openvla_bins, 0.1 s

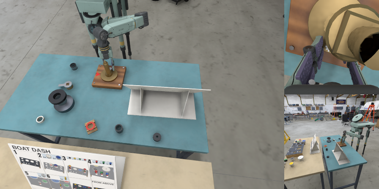R -230 -192 1060, 5 66 75, -98 16 -8, 35. Base. Camera 858, -3 -53 -85

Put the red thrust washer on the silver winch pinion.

128 124 121 128 128 128 75 128 128 128
